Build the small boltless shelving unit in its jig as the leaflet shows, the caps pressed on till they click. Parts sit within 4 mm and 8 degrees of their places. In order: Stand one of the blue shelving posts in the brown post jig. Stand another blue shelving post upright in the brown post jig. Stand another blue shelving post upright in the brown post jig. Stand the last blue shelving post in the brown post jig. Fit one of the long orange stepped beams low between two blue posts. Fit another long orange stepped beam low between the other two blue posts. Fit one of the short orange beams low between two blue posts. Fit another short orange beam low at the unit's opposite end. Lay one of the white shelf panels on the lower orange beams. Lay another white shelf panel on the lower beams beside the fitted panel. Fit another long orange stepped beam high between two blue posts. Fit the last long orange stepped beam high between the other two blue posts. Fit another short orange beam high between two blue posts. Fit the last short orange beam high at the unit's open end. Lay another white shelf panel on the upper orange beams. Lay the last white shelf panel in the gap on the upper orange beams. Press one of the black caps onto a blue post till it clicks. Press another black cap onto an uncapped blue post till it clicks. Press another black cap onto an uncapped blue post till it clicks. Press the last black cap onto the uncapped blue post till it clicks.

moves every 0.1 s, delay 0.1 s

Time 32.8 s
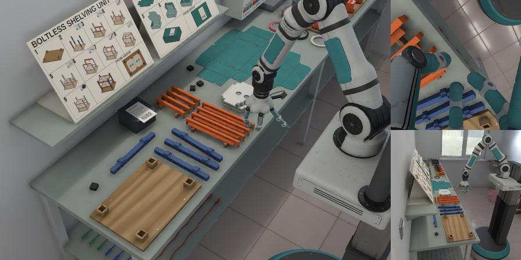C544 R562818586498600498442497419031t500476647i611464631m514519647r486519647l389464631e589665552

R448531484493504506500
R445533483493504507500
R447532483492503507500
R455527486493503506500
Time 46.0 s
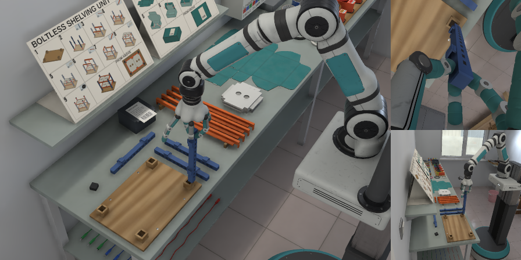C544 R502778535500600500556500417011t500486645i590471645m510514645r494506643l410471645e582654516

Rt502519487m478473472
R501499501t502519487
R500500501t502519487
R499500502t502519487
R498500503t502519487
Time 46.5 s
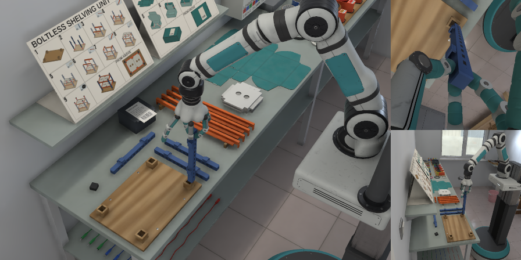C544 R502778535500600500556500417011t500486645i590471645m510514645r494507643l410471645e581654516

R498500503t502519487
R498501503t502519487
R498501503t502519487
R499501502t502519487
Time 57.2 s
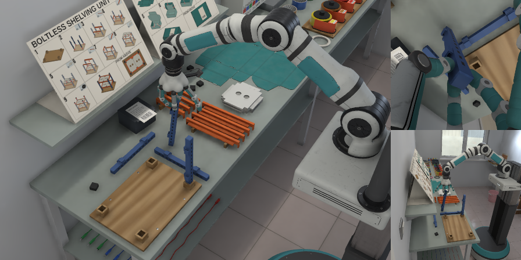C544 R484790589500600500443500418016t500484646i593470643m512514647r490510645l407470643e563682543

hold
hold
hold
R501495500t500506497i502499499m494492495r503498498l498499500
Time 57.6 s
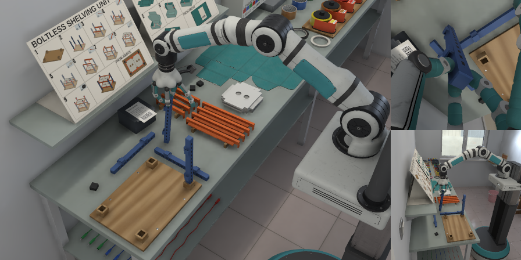C544 R480789592500600500443500418016t500484646i593470643m512514647r491510645l407470643e561687544

R501490498t500515491i504499498m489486489r508491493l497499499
R500482492500501501500t500524484i502499499m484479483r513485487l499499499
R499476483t500525482i498500501m483478481r514484485l503501501
R498472471500502500500i496501502r513485487l504501502
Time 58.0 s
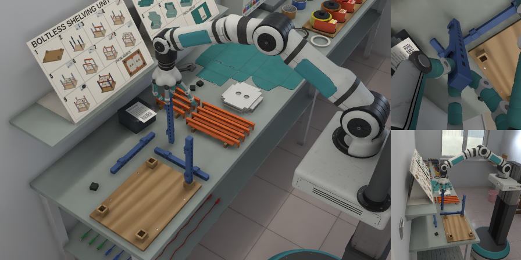C544 R479785590499600500442499419012t500486645i595469642m511514647r492508644l405469642e563682542

R496472460500504499500i495502503l504501502
R493476450500505500500m483477481
R492481444500504500500t500523484l503501501
R492485441500504500500
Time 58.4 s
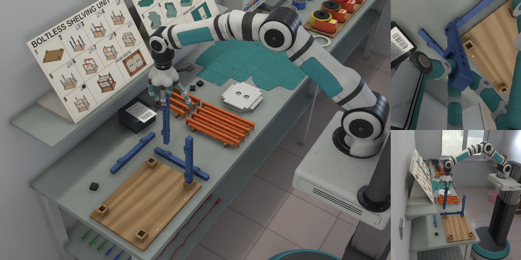C544 R477774571499600500438500422012t500486645i591471644m511514647r492507643l409470644e565673531

R491487440499505500500
R491488440499505500500
R491488440499505500500
R491488440500505500500t501523484i499500500m482477480r513487488
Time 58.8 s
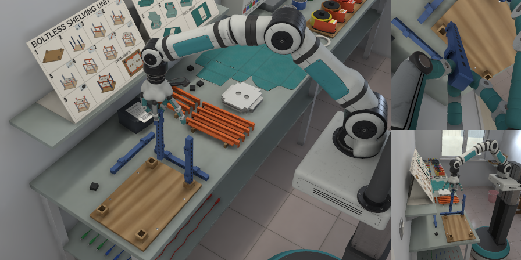C544 R473770549499600500433500426012t500486645i590471645m511514647r492507643l411471645e565669523

R491488440500505500500
R492489440499505500500
R491490440499505500500
R491490440499505500500
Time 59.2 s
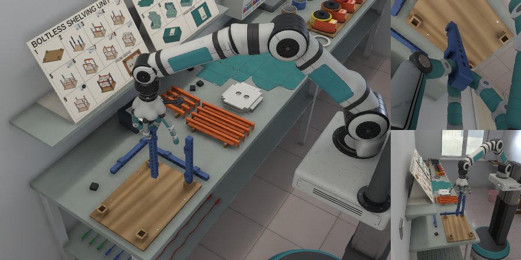C544 R468765519500600500427500432012t500486645i589471645m510514646r492507643l411471645e564668509

R491491439500505500500
R491492440500505500500
R492495442499505500500
R493501449499504501500t501523484m482476479r514488488
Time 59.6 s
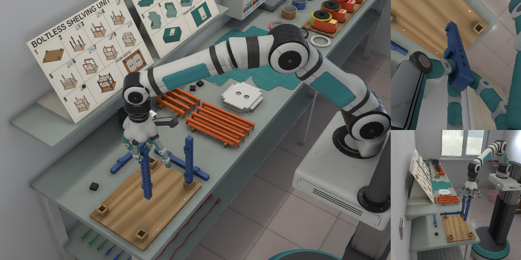C544 R464762493500600501422500438012t500486645i589471645m510514646r492507643l411471645e561671499

R494507456500503501500
R496512468500502500500t501523484
R498516480499502500500t501522484m481476479
R500517491t501522484
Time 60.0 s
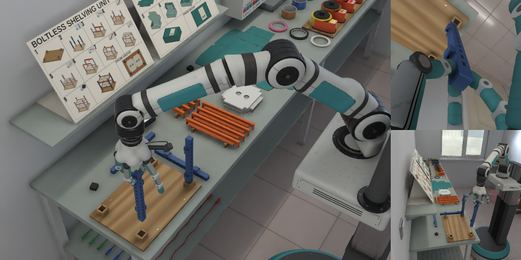C544 R461765477500600501419501441012t500486645i589471645m511514646r492508643l411471645e559675493

R501515497t501522484
R502513499t501522484
R502510500t501522484
R502508500t501522485m481476478
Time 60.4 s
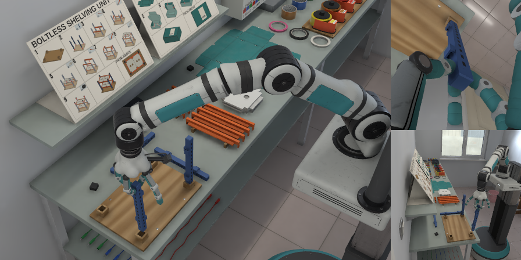C544 R460773474500600500418500442012t500486644i589471645m511514646r492508643l411471645e557678492

R502506501t502522485
R502504501t502522485r515489488
Rt502522485
R502500500t502522485
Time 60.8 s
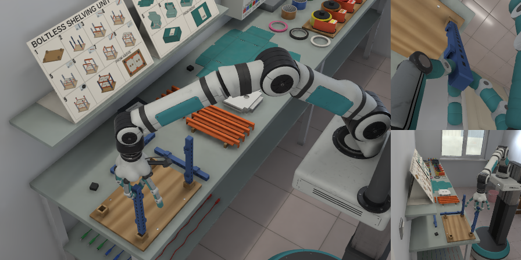C544 R460776475500600500419500442012t500486645i589471645m511514646r493508643l411471645e556679492

Rt502522485m480476478
Rt502522485
Rt502522485m480476477
Rt502522485r514489489
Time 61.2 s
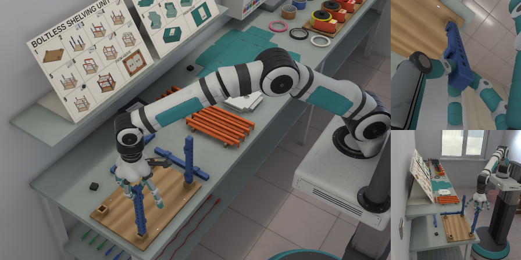C544 R460777474500600500419500442012t500486645i589471645m510514646r493508643l411471645e556679492

Rt502522485
R503497500t502522485
Rt502522486
Rt502522486
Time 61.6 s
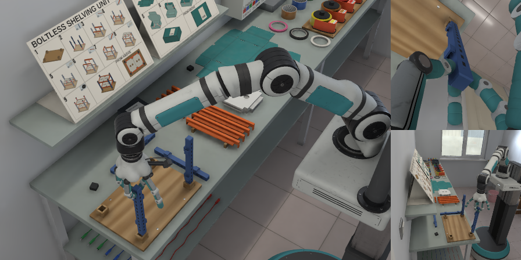C544 R461776474500600500419500442012t500486645i589471645m510514646r492508644l411471645e556679492

Rt502522486
Rt502522485m479475476
Rt502522485
R502499501t502522485
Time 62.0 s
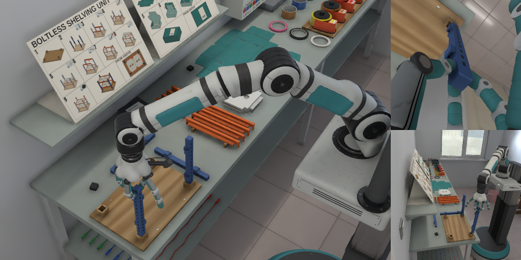C544 R461776474500600500419500442012t500486645i589471645m510514646r492508644l411471645e556679492

R502500502t502522485
R501501503t502522485
R501501504t502522485
R501501505t502522485
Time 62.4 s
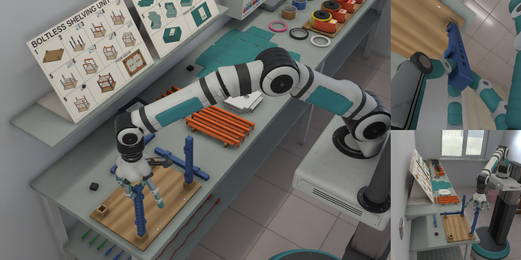C544 R461777475500600500419500442012t500486645i589471645m510514646r492508644l411471645e556679492

R501501504500499500500t502522485m479475475
R501501503t502522485r514490489
R501501501t502521485
Rt502522485
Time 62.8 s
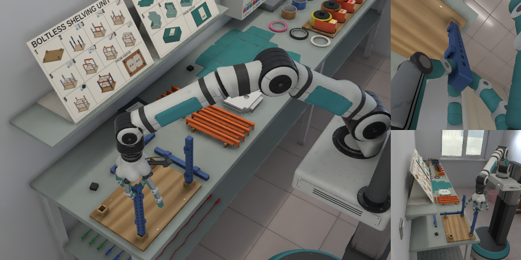C544 R460779477500600500419500441012t500486645i589471645m510514646r492508644l411471645e555680493

R502499500t502522485
Rt502521485
Rt502521485
Rt502521485
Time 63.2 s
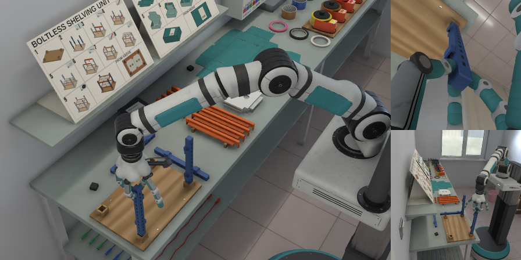C544 R460779476500600500419500441012t500486645i589471645m510514646r492508644l411471645e555680493

R501499501t502521485m479474474
R501500502t502521485
R501501502t502521486r514490490
R502501502500499500500t502521486
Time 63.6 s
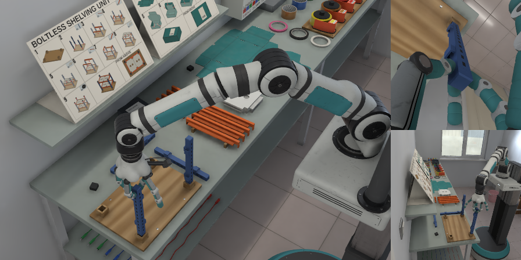C544 R460780477500600500419500441012t500486645i589471645m510514646r492508644l411471645e555680493

R502502501t502521486m478474474
R502503500t502521486
R501504501t502521486
R501504502t502521486
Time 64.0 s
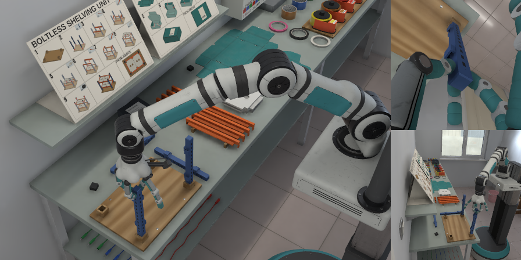C544 R460781477500600500420500440012t500486645i589471645m510514646r492508644l411471645e555681493

R501504503t502521486
R501503503t502521486r515491490
R501502504t502521486m479474473
R500502504t502521486
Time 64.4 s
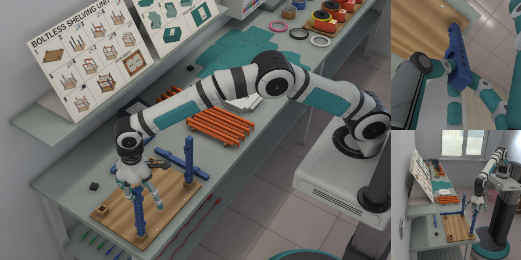C544 R460784478500600500420500441012t500486645i589471645m509514646r492508644l411471645e554682493

R500502504t502521486
R500502504t502521486
R501503502t502521486
R502504501t502521486
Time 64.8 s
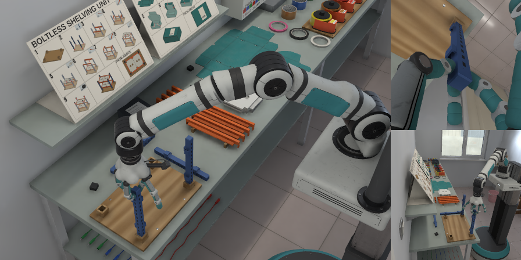C544 R459785480500600500420500441012t500486645i589471645m509514646r492508644l411471645e553683494

R502504500t502521486m479474473
R502504500t502521486
R502502500t502521486
Rt502521486
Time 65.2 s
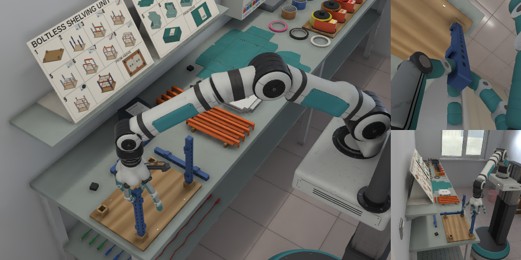C544 R459787480500600500420500441012t500486645i589471645m509514646r492507644l411471645e552684494

Rt502521486
Rt502521486m479473473
R501500500t502519487m481477479r511490491
Rt501509495m490488491r506496496
R502500501t500499500m500499500r501500500
Rm501500500r500501500
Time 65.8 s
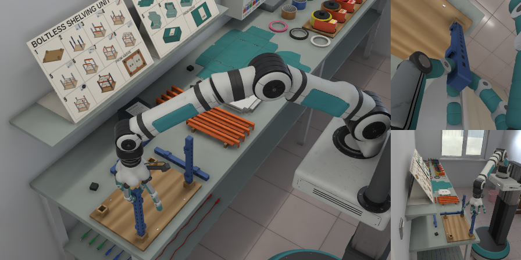C544 R459787480500600500420500441013t500485646i589471645m510514646r491507644l411471645e552685494

Rm500501500r500501500
Rt500500499r500502500
Rt500498499i503499499m501501499r499504500l497499499
R502499500t500494500i507498497m503504499r496508501l493498497
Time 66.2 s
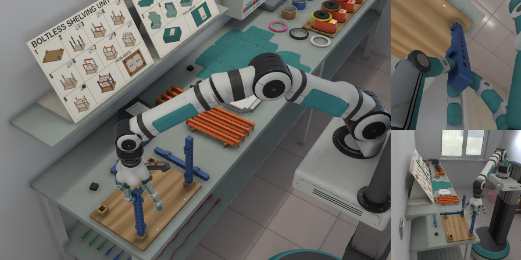C544 R459788480500600500420500441017t500483645i589471645m511516646r490509644l411471644e552685494

Rt500490501i513496493m506507500r494511502l485495492
Rt500492501i513496492m505505500r495509502l484495490
Rt500496501i513496491m502502501l486496490
Ri511496491r499503501l490497492
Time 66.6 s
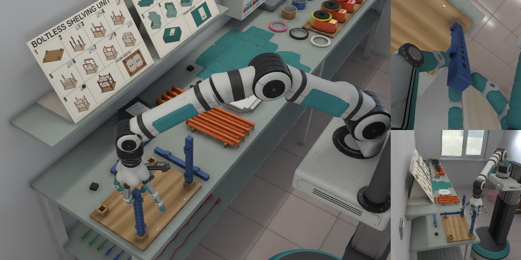C544 R459788480500600500420500441035t500474646i603467637m516521646r485519646l394466635e552685494

Ri509497493
R502496500l496498496
R502492500
R502487500i501500499
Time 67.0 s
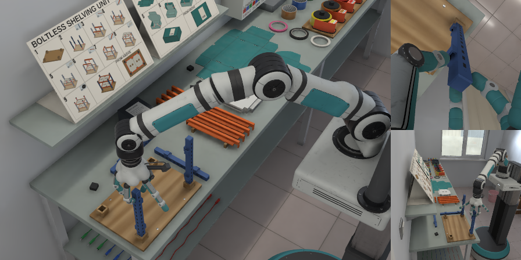C544 R459787480500600500420500441035t500474646i612464630m515521647r485520646l388464630e553684494

R501484500l499500499
R501483500
R502483501
R513484511500499502500t500501500m500499500
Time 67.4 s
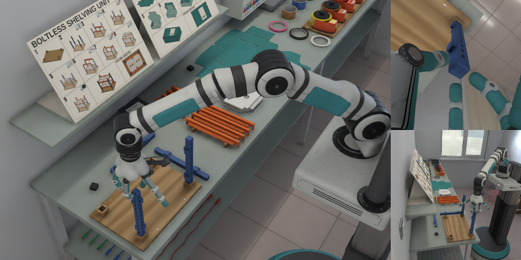C544 R459780480500600500420500441035t500474646i613464629m515521647r485520646l387463629e554681494

R529487524500498503500t500506498i498500502m497495498r503496498l502501502
R542494535500497504500t500502500i500499500m499498500r501499500l499500500
R547503541501496504500t500504498i499500501m497497498r503496498l501500501
R548511543502496504500t500498501i500500499m501502501r499502501l500500499
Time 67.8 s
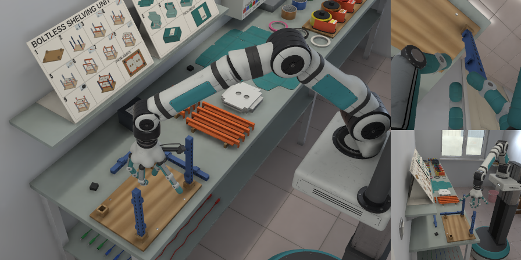C544 R474778493494600500422496437029t500478646i612463630m513518646r486518646l387463629e566665500

R548514543502496504500t500501500m499499500r500499500
R549515542503496504500t500506498i498501502m497496498r503496498l501500500
R549516542503496504500t500511495i495502504m494492496r506492496l503501502
R549517541503496503500t500497501i501500499m501502501r499501501l496499496
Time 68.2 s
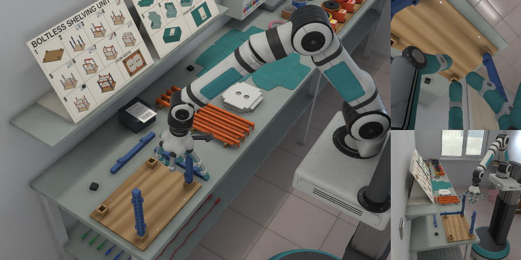C544 R491784509488599503426493433024t500481645i612464630m512516645r488516645l392465634e576657505

R549519540503497503500t500493503l492497493
R547526535502496502500
R545535529501495501500
R540543526501494500500l497499497
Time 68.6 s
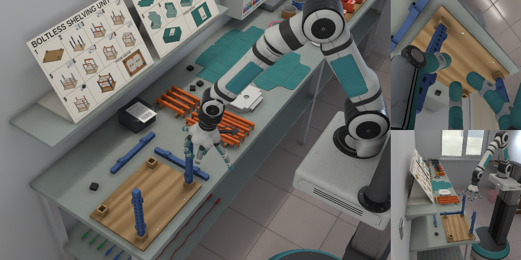C544 R511794525484599504431492428030t500477646i612464629m513519646r486518646l389464631e583652511

R533548527500494499500
R522551531499495497500
R512552535498496496500
R497551533498496494500
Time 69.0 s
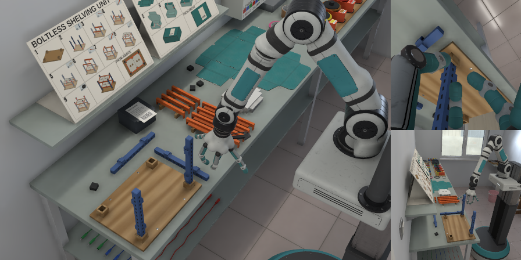C544 R523818540487599501437493423031t500476647i612464629m513519646r486518646l389464631e571664525

R483551528499496492500
R477544520500496492500
R479533513500497494500
R486518507501498497500
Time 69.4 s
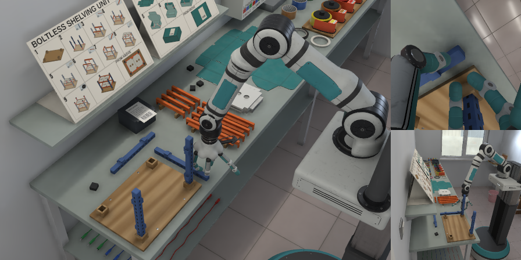C544 R514838549498600499441499419031t500476647i612464629m513519646r486518646l389464631e558683533

R495506503501499499500
hold
hold
hold
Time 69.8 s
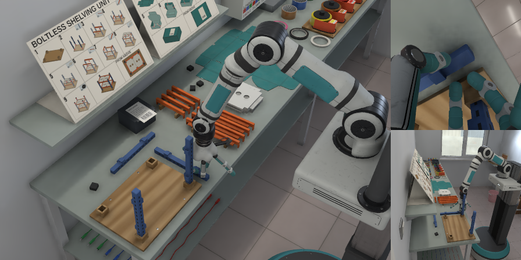C544 R513839550500600500442500419031t500476647i612464629m513519646r486518646l389464631e556686533

hold
hold
R501499499
hold
R501499500
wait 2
R501507500
